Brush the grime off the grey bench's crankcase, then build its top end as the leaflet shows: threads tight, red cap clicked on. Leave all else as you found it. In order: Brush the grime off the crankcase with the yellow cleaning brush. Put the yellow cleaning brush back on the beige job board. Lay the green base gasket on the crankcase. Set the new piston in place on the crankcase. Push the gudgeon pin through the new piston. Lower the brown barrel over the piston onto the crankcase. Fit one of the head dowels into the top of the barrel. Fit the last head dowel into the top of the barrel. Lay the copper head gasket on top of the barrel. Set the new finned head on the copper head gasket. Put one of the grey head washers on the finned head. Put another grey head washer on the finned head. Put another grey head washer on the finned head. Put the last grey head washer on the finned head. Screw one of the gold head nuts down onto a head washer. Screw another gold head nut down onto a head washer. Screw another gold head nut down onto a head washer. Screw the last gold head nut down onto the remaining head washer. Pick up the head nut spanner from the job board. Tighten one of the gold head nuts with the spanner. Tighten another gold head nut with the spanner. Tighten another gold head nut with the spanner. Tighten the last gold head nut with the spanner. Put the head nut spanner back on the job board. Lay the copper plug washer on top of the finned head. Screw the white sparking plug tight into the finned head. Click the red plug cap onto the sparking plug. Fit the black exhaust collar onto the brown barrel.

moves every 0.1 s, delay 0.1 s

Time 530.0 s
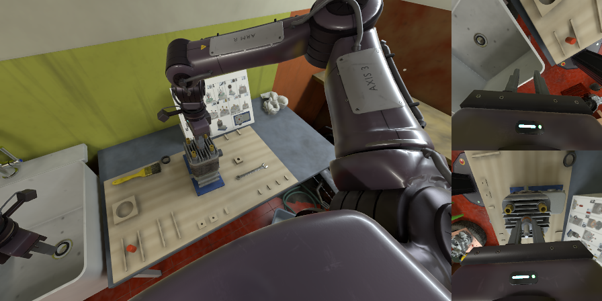C553 R477616348500600500475500597020e546525332 L377635268499600495597500476030e374542202 E472552

R501500499500556500500e496500500
R501500499500556500500
R501500499500555500500e497501500
R501500499500555500500e496500500
R501500499500556500500
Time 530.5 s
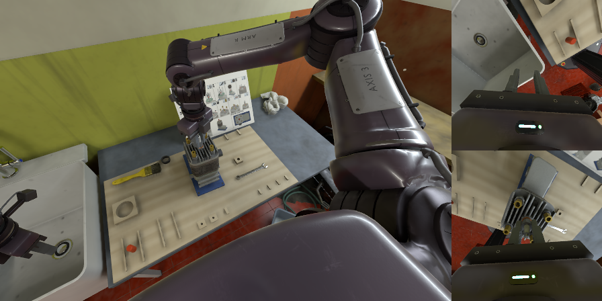C553 R477616348499600500572500569020e547525332 L377635268499600495597500476030e374542202 E472552

R501500499500544500500
R501500499500520500500
hold
hold
R501500499500500500510
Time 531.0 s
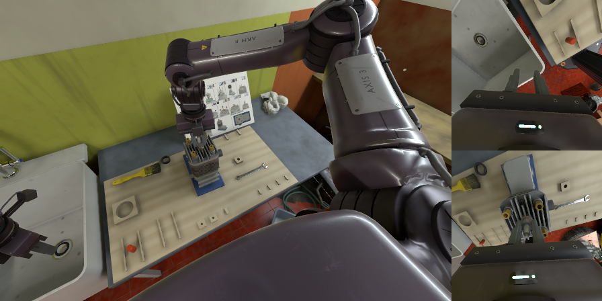C553 R477617348500600501597500525020e547528333 L377635268499600495597500476030e374542202 E472552

hold
hold
hold
hold
hold
R502499500500496500500
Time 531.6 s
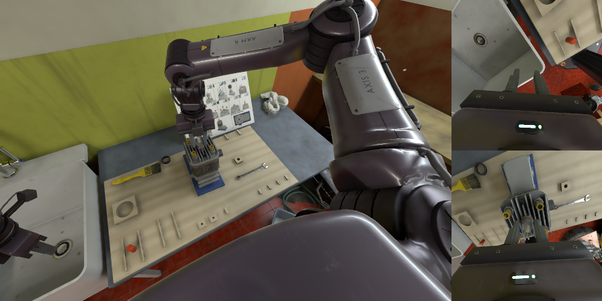C553 R477617347500600501597500525030e547528333 L377635268499600495597500476030e375542202 E472552

R502499500500476500500e496494498
R501499499500455500500
R501499499500445500500e494488495
R502500499500443500500
R502499499500443500500
